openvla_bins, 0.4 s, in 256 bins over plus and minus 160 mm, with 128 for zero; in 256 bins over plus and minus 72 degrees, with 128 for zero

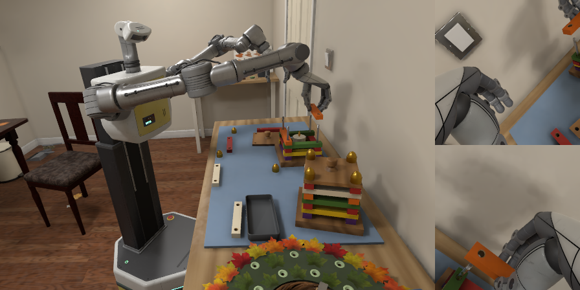R 374 -145 1072, 8 91 42, 100 -6 -6, 19, tips 15 31 134, 25 67 135, 6 66 135, -12 65 132. L 284 -312 1335, 8 90 42, -95 -6 32, 60, tips 12 -13 134, 25 -89 136, 7 -89 136, -11 -89 132. Base. Camera 558, -8 -91 -42

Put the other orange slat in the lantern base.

130 145 135 128 125 127 10 127 128 128 128 128 128 128 128 128 128 128 128 128 128 128 128 128 128 149 128 128 128 128 128 128 128 128 128 128 128 128 128 128 128
